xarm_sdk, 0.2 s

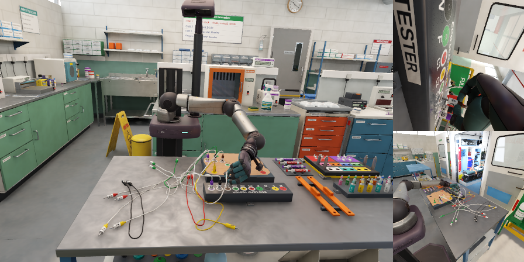R 618 228 75, 19 -86 -47, 98 18 6, 1, tips 18 35 107, 19 55 108, 7 45 63, -10 43 56, -22 42 51. Base. Camera 1384 43 506, -95 8 -30, 7 100 5
arm.set_servo_cartesian([617.9, 228.2, 74.7, 172.3, 61.9, 93.8])
arm.set_gripper_position(6)
arm.move_thumb(18.3, 34.5, 106.7)
arm.move_index(18.6, 55.0, 108.3)
arm.move_middle(6.8, 45.3, 62.6)
arm.move_ring(-10.1, 42.7, 55.7)
arm.move_little(-21.9, 41.9, 50.7)
base.move(0.0, 0.0, 0.0)

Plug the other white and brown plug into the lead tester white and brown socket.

arm.set_servo_cartesian([617.8, 227.8, 70.5, 172.5, 61.9, 94.0])
arm.set_gripper_position(0)
arm.move_thumb(18.2, 41.9, 103.4)
arm.move_index(19.7, 47.7, 104.0)
arm.move_middle(6.8, 44.6, 62.7)
arm.move_ring(-10.6, 42.3, 56.2)
arm.move_little(-21.2, 41.2, 51.3)
base.move(0.0, -0.1, 0.0)
